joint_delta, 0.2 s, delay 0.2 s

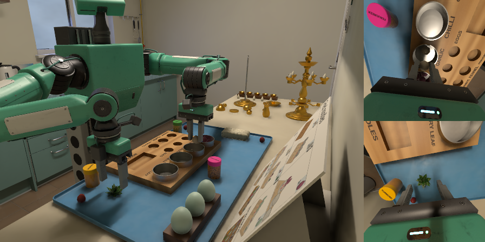R joints 49 72 -48 122 -99 97 -46, 460 -383 51, 0 1 -100, 100 0 0, 65. L joints 88 9 -88 90 -92 92 -9, 547 -74 78, 0 0 -100, -100 0 0, 28. Torso joints 551. Camera 908 -773 401, -49 82 -32, 86 51 -1

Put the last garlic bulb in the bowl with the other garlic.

R493499496500492495504500 L490498492498489490500495
